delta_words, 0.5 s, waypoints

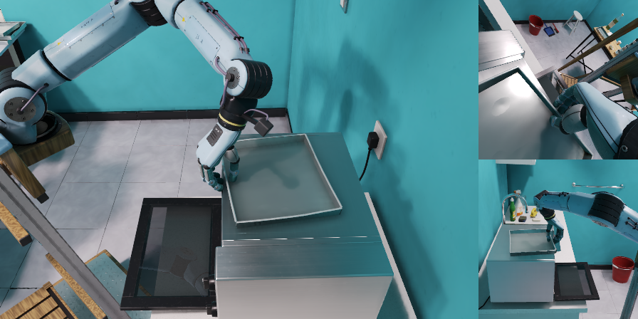R -34 616 664, 22 97 10, -87 24 -42, 14, tips 15 34 124, 21 67 126, 4 58 125, -12 59 122, -28 61 109. Camera 893, -1 64 77, 100 1 0

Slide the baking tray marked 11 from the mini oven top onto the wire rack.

R right 0 close 12t500508500i500499500m500492500r500493500l501492500
